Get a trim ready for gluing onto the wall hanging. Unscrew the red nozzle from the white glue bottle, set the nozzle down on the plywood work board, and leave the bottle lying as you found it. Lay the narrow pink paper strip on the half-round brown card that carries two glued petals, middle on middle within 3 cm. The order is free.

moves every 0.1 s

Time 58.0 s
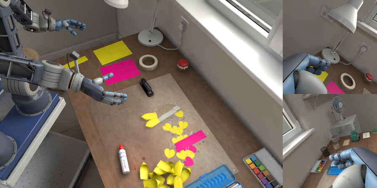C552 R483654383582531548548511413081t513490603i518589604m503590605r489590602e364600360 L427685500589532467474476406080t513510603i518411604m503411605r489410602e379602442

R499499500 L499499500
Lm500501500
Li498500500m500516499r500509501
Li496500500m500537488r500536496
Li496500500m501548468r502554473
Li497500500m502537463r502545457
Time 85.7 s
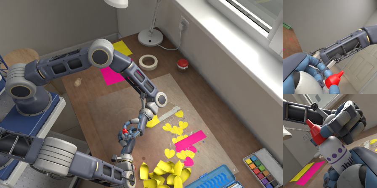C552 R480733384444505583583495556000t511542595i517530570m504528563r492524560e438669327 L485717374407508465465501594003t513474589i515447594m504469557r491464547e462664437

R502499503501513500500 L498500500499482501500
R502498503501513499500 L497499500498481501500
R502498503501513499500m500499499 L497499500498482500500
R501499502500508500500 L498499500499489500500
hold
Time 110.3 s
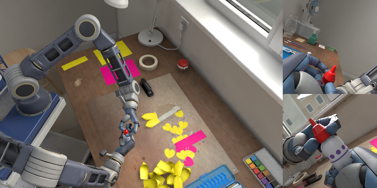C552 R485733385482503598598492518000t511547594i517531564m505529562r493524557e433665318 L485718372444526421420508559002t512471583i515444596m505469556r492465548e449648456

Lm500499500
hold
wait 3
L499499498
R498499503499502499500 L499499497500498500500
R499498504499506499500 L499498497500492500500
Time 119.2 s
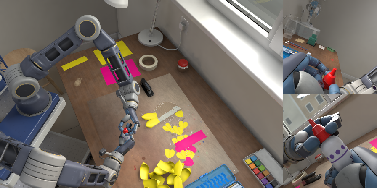C552 R485733386483505598598491517000t511547594i517531564m505529562r493524557e433665317 L485718372444524421420509559001t514474589i515449594m504470556r492465548e449650458

Lm500501505
Lm500500507
Lm500499509
Lm500498509
Lm501498509
Lm501498509
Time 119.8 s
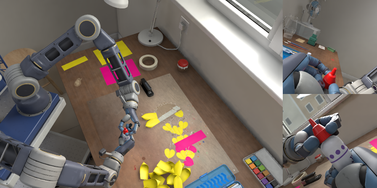C552 R485733386483504598598491517000t511547594i517531564m505529563r493524557e433665317 L485718373445525420419508559001t514473589i515448595m505471559r492465548e449650458

Lm501497509
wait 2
R501498501500506499500 L499499499499492501500
R502498502501512499500 L499499499499484501500
R503498502501513498500 L499499500499482501500
R503499501500513498500 L499500500499483502500
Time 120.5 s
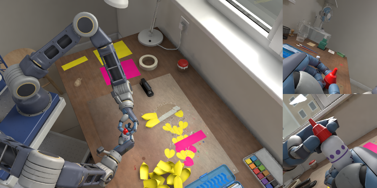C552 R487732386496503600599490504000t511547594i517531564m505529563r493524557e432665316 L486718372460523411410508543002t513473589i515447595m506469563r492465548e446649463

L499500499499489501500m498504501
R499498502499503500500 Lm497506498
Lm497506498
Lm497506498
R499499501499501499500 Lm499500497
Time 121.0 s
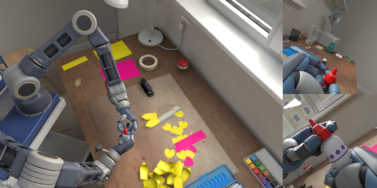C552 R487732386503503600599490498000t511547594i517531564m505529562r493524557e432665315 L486718372468522408406507534000t514474589i515448594m502475561r492465548e445650465

Lm502496499
Lm503494502
Lm503494502
L499499500m503494502
Lm502494503
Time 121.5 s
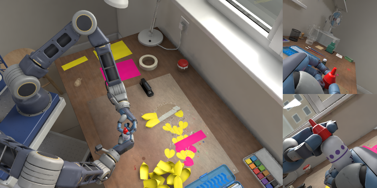C552 R487733386503503600599490497000t511547594i517531564m505529563r493524557e432665315 L486718372468522408406508534002t514473588i515448594m506468557r492465548e445650465

hold
hold
hold
hold
R501499500500506499500 L499499500499492501500
R503498500500512499500 L499499500499485502500
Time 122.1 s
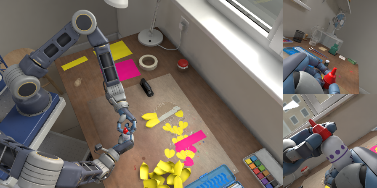C552 R488733386509503600599489491000t511547594i517531564m505529562r493524557e432665315 L486718372476521405404507526004t514473588i515448594m507465558r492465548e444650466

R503498500501514499500 L498498500499482502500
R503499500501513498500 L498499500499483501500m497505499
R501500500500508499500 L498500500499489500500
R500499500 Lm497506498
Lm496506498
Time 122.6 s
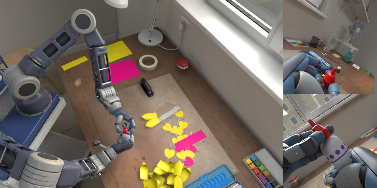C552 R490732386523502597597488478000t511547594i517531564m505529562r493524557e432667315 L486718372494520402400506507002t514473588i515448595m504468557r492465548e444649466

Lm498505499
R499499500500502500500 L499499500500498501500m500504502
R501499500500506499500 L499499499500493501500
R502498499501509499500 L499498499499487501500e505498492
R502498500501511499500 L499498498499484501500
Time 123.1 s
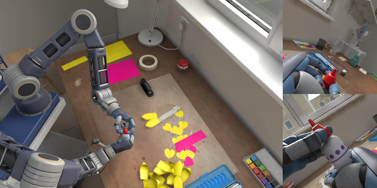C552 R491732385532501595594487468000t511547594i517531564m505529562r493524557e432667315 L487717372507519402400504494000t514474589i515449594m503473558r492465548e445648464

R503499500500511499500 L499498498499485501500
R501500500500507500500 L499499499499490501500
hold
hold
L498499500
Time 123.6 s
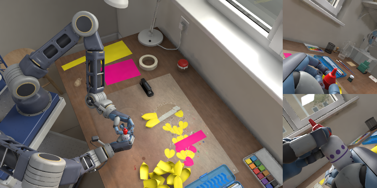C552 R492732385540500592591487461000t511547594i517531564m505529562r493524557e433669315 L487717372517519403401503483000t514474588i515449594m503473558r492465548e447648461

R500499501500502499500 L496499501500498500500
R501499501500506499500 L496499501499492501500e503503496
R502499500500510499500 L498498500499487501500e507505491
R503498499501511499500 L498499500499484501500
R503498499501511499500 L498499500499484501500m502496504
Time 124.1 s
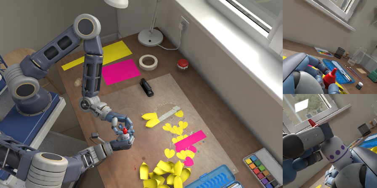C552 R493732385551499586585486449000t511547594i517531564m505529562r493524557e434671316 L487717372535518408406502465000t514473588i515448595m503473558r492465548e449649457

R501499499500508500500 L498500499499490501500m503495504
L498499499500496500500m503495504
Lm502496506
Lm500498508
R500499500 L499499501t501493497i502512492m499499506
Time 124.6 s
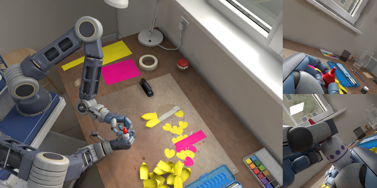C552 R494732384555499583582486445000t511547594i517531564m505529562r493524558e435672317 L487717372540518410409501460001t514472588i515447595m507469558r492465548e451650454

Lt500498499i500505498m499500502
L498500502t500501500i500499500m500500499
L498500503t500504501i500497499
L498499503t499505501i500496498m500500499
L498499503t500509501i500493496m499498502r500501503
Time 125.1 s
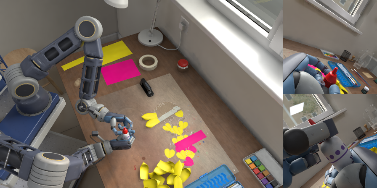C552 R494732384556499583582486445000t511547594i517531564m505529562r493524558e435672317 L487718373540518410409501460008t513476589i514442595m506469557r492465548e451650455

R499499500501499500500 L498499502500501500500t500506501i499495496m499497503r500501505
R498499501500494501500 L499499502500507499500t501502501i500498496
R496499501499489501500 L500498501500514499500i500502499m500497503r500500504e489498518
R495499501499488501500 L500499501501517499500m500497502r500500503
R495500501499488501500 L500499501501517498500
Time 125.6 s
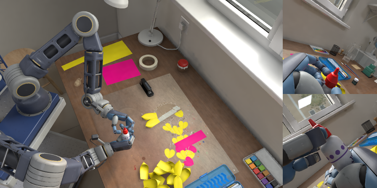C552 R492732385542500591590487458000t511547594i517531564m505529562r493524558e433670315 L486718373521518404402503479015t514480590i514440591m506464562r492466555e447648461

R496499502499487501500 L500499501501518498500
R496499501499487501500 L501499501501518498500i500501500
R495499500499487501500 L501499501501517499500e493506515
R495499501499488501500 L500499501501517499500
R496499501499488501500 L500499501501518498500
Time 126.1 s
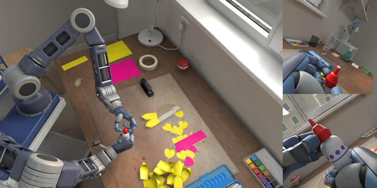C552 R489732386519502598598488481000t511547594i517531564m505529562r493524558e432667314 L486718374489520403401506512014t514479590i514441591m506463562r492466555e442650469

R496499500499487501500 L501498500501518498500
R495499499499487501500 L501499500501517498500
R495499500500488501500 L500499500501517498500
R495499500500488501500 L500499499500518499500
R495499500499487501500 L500499499501518499500
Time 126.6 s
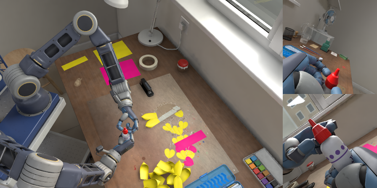C552 R486732386495503600599490505000t511547594i517531564m505529562r493524558e431666314 L486718374458522412411508545014t514479590i514441591m506463562r492466555e445652467

R496499499499487501500 L500499500501517498500
R496499499499487501500 L500499499501517498500
R495499499499487501500 L500499499501518499500
R495499499499488500500 L500499499501518499500
R496499499499488500500 L500499499501517499500
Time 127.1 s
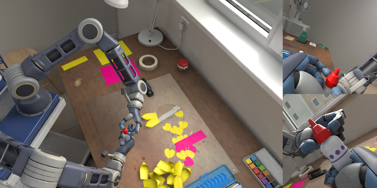C552 R483733385471505596595492529000t511547594i517531564m505529562r493524558e433666317 L486718374432525431431509572014t514479590i514441591m506463562r492466555e451653457

R496499499499487501500 L500498499500517498500
R496499499499488501500 L500499499500517498500
R496499498500488501500 L499499499501517499500
R496499498500487501500 L499499499501517499500
R496499498499487501500 L500499499501517499500
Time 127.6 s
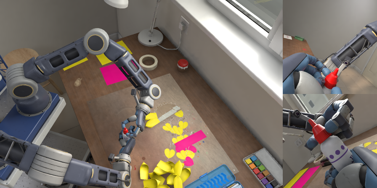C552 R481733384449505586586495552000t511547594i517531564m505529562r493524558e436669321 L485718375414528457458510590014t514479590i514441591m506463562r492466555e458659447

R496499498499488501500 L500499499501518498500
R496499498499489500500 L500499498501516498500
R497499499500493500500 L499499499501510499500
hold
hold
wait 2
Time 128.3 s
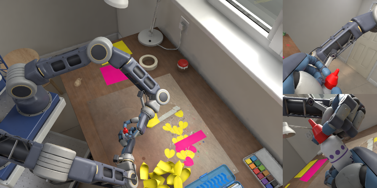C552 R480733383438505578578496562000t511547594i517531564m505529562r493524558e438671324 L485718375408530475476509597014t514479590i514441591m506463562r492466555e462664439

L499499499
L499499499499500500500
hold
hold
L498499499t500496500i500504500
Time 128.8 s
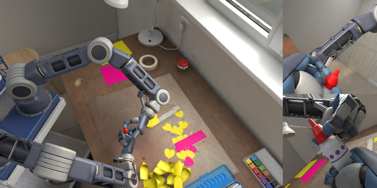C552 R480733383438505578578496562000t511547594i517531564m505529562r493524558e438671324 L485718375408530474476510597014t514479590i514441591m506463562r492466555e462664439

L496500499
L495500499i500505500
L496500499t500497500i500505500
Lt500503500
L497499499t500499499i500503499
Lt501490496i502509495m500500499r500500498
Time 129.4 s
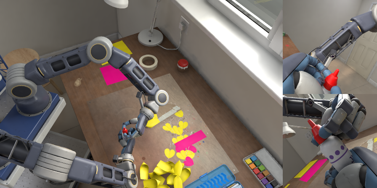C552 R479733383438505578578495562000t511547594i517531564m505529562r493524558e438671324 L484718374408530474476510597009t514477590i515447591m506464561r492466555e461663439

Lt502482492i503515491m500500497
Lt502482491i503516490r500500497
Lt503481491i503517490m500500497
L498499500m500500497r500500498
Lr500500498
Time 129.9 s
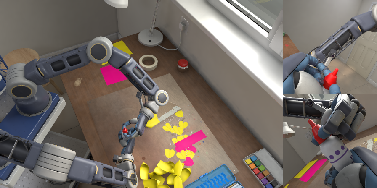C552 R479733383438505578578495562000t511547594i517531564m505529562r493524558e438671324 L484718374408530474476510597006t514474589i515448591m506463557r492466552e461663439

Lm500500497r500500498
hold
Lm500500498r500500498
hold
Lm499503500r500499498
Lm499503500
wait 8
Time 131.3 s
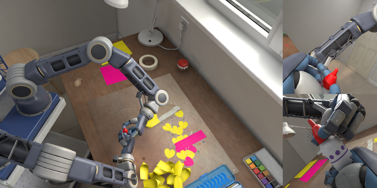C552 R479733383438505578578495562000t511547594i517531564m505529562r493524558e438671324 L484718374408530474476510597004t514474589i515448591m505466554r492465548e461663439

R501498501500505500500 L498500500500492501500
R502498502500511499500 L498500500500484502500
R503498503500513499500 L497499501499482501500
R503499503500512499500 L497500501499482501500
R502499502500513499500 L498500501499482502500
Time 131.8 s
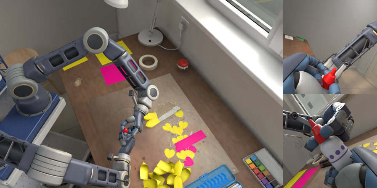C552 R482733385455505589589493545000t511547594i517531564m505529562r493524557e436668321 L484718373418527449450510586003t514473589i515449592m505465554r492465548e457658448

R502498501500512499500 L498499500499483501500m500501500
R501498500500507500500 L498499500500489501500m500502499
R500499500500503500500 Lm499503499
L499500500500498500500t503485494m499504499
Lm499505499
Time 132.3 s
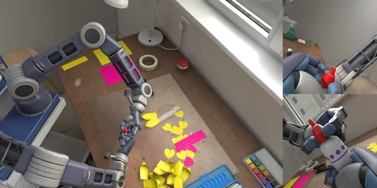C552 R482733385463505593593493537000t511547594i517531564m505529562r493524557e434667319 L484718373425526439439510579002t514472587i515448593m504467553r492465548e454655453

hold
Lt501498502i501508496m501496509r500501507
Lt501492499i502512493m502495507r500501506
Lt503486495i504519487m501495504r500500502
R500498501 Lt503483492i505522483m501498501r500500498
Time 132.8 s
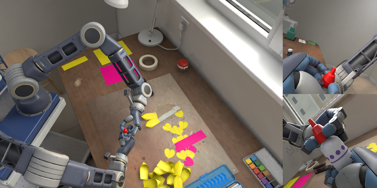C552 R483733385464504593593493537000t511547594i517531564m505529562r493524557e434667319 L484718373425526438439510578003t514472588i515448595m505464555r492466552e454655453

Lm500499499
Lm500499499r500500498
Lm500499499r500500498
Lr500500498
hold
Lt502482490i504517486m500500501r500499498
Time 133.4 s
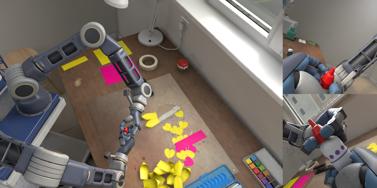C552 R483733385464505593593493536000t511547594i517531564m505529562r493524557e434667319 L484718373426526438439510578003t515472589i516452592m505462551r492466549e454655453

R499499499
R499499499500501500500 L499499501500499500500
R501499500500505499500 L499499501499492501500
R503499500500510499500 L499499500499485501500t502482489i504517488r500499499
R503498500501513499500 L499499500499482501500
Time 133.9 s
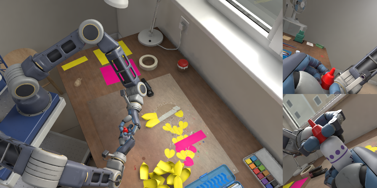C552 R484733386473505596596492527000t511547594i517531564m505529562r493524557e434666318 L484718372435524428428510569003t515473590i515452593m505461552r492465547e452654457

R503498500501513499500 L499499500499483502500
R502499500500508499500 L499499501500489501500
R501499499 L498500501500495500500t502482489i504514486r500499500
R501499498500501500500
hold
Lm500502505
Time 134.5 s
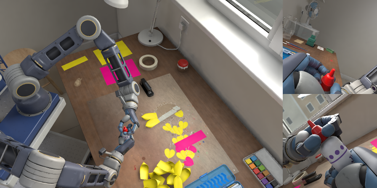C552 R485733386483505598598491518000t511547594i517531564m505529562r493524557e432666316 L485718372444523420420510559002t516473591i516456592m505461551r492463547e449654462

Lm500500506
Lm500500507
Lm500500507
Lm500499507
Lm500499507
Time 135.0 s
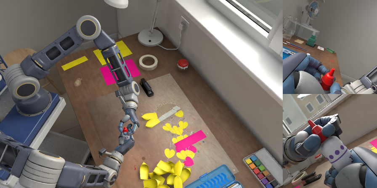C552 R485733386483505598598491517000t511547594i517531564m505529562r493524557e432666316 L485718372445523420420510559002t516472591i515455594m505461553r492463547e449653462

R500498499 Lm500499507
L499499500
hold
hold
R502498499501505499500 L498499500499492501500
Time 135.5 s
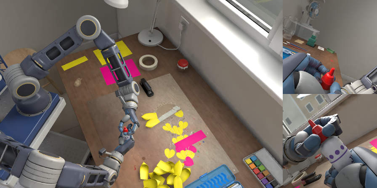C552 R485733386483505598598491517000t511547594i517531564m505529562r493524557e432666316 L485718372445523420419510558002t516472591i515455594m505460553r492463547e449653462

R503498500501511499500 L498499500499484502500
R504498500501513499500 L499499500499482502500
R504498499501512499500 L498499500499483502500
R502498500500508499500 L497500500499488502500
L498500500
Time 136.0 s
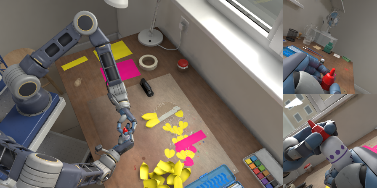C552 R487733386503504600599489498000t511547594i517531564m505529562r493524557e431666314 L485718372467521408407508535004t515473590i515454595m505458556r492463547e444655471

hold
hold
R502498500501506499500 L499500499499491501500
R504498500501511499500 L498499499498483502500
R504498501500513499500 L497499500498481502500
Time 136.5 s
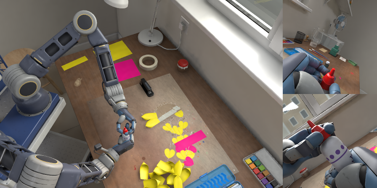C552 R488733386511503599599488490000t511547594i517531564m505529562r492524556e431667313 L486718372478520404403508524004t514473590i515454595m505458557r492463547e443657474

R504497501500513499500 L498500499499482502500
R502498501501508499500 L499500499499488502500e502499497
L498500500
L498500500
hold
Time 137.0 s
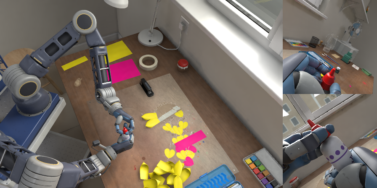C552 R490733386523502597597487477000t511547594i517531564m505529562r492524557e431668313 L486718371494519402400506507004t515473590i515453595m505459555r492463547e443656473

R501498500500501500500 L498500500500498500500
R503497500500508500500 L498499499499493501500
R504497499501514499500 L498499499498487502500
R505497499502517499500 L498500499499485502500
R505498499502518499500 L499500500499484501500e510501487
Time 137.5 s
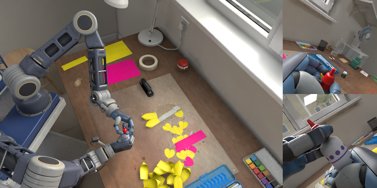C552 R492732385541500591590486460000t511547594i517531564m505529562r492524557e432671313 L487717371509518402400505491004t515473591i515453594m505459555r492463547e445654468

R505497499501517499500 L498500500499483501500
R505498498501517499500 L498500499498483502500
R505498498501518499500 L499500499498484502500e512507485
R504497498501517499500 L499500500499485501500
R502497499501510499500 L498500500499490501500
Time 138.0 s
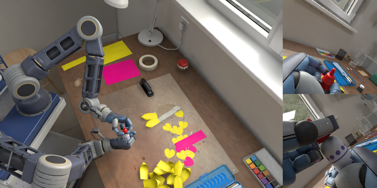C552 R496732383569497573572484432000t511547594i517531564m505529562r492524557e436677317 L488717372538517409407502462003t515473591i515453594m505459555r492463547e450655461

hold
R500498501500501501500
R500498501500500501500
Lt501486492i503513489m500501501
L498499500t500495498i501505497
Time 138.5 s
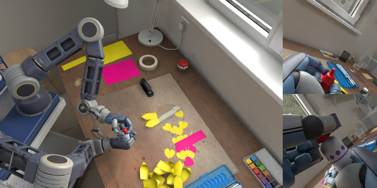C552 R496732382571497570569484429000t511547594i517531564m505529562r492525557e436678318 L488718371540517410409501459003t515473591i515453594m505460554r492463547e451656460

L498499501t500501500i500499500m500500501
Lt500503500i499497500
L498500502500500500500t500505499i499495499
L497500504t498515498i498483496m500502503r500501504
L497500505t498511499i498483495m500503505r500503505
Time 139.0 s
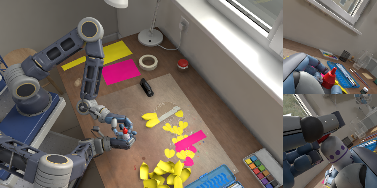C552 R496732383571497570569484429000t511547594i517531564m505529562r492524557e436678318 L487718372540517410409501460014t515479591i514445594m505460556r492464547e451656460

R499498500 L498499505t499505500i499486495m500501504r500502506e498503507
L499499504t501499500i500498498m500501504r500501505e498503507
L498499503i500504501m500501503r500500504e499501503
R499499501500499500500 L498499502500501499500t500499500
R497499502500493501500 L500499502499507499500i500503501
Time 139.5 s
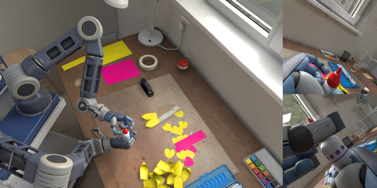C552 R496732383571497571570485430000t511547594i517531564m505529562r492524557e436678318 L487718374540517410409501460022t515484590i513435591m505462561r492466555e450656463

R496499503499487501500 L501499501499514498500m500501501
R495499502499484501500 L501499501500518498500e486499520
R495500502499484501500 L501499501500519498500
R495500502499484501500 L501499501499518498500
R495499502499484502500 L501499501499518498500
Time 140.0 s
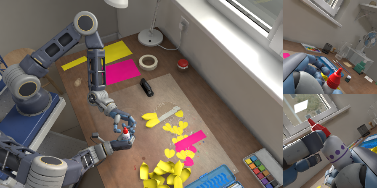C552 R493732385548499588587486452000t511547594i517531564m505529562r492524557e433672314 L487718374510514402401505490021t514484590i514437591m505464563r492466555e444657472

R494499501499484502500 L501499501499518498500
R494499502499484501500 L500498500500518498500e494514514
R494499501499484501500 L501499500500518498500
R494499500499484501500 L501499500499518498500
R494499500499484501500 L501499500499518499500
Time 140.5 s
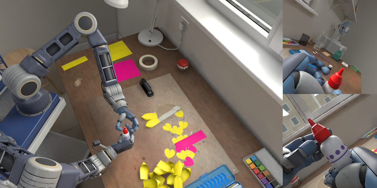C552 R489732386519502598597488481000t511547594i517531564m505529562r492524557e431668311 L487718374477513404403508524021t514484590i514437591m505464563r492466555e441663478

R495500500499484501500 L501499499500518499500
R495499500498484501500 L500499499500518499500
R494499500498484501500 L500499499500518499500
R494499499499484501500 L500498499499518499500
R494499499499484502500 L500498499499519499500
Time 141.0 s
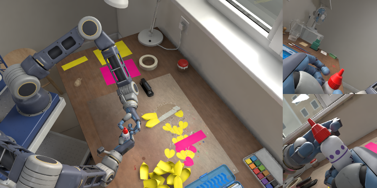C552 R486732386488504599599490512000t511547594i517531564m505529562r492524557e431667313 L487718375446513417417510555021t514484590i514437591m505464563r492466555e448661468

R494499499499484502500 L500499499500519499500
R495499499499484501500 L500499499500518500500
R495499499499484501500 L500499498500518500500
R494499498499484501500 L500499498500518499500
R494499497499484501500 L500499498500518500500
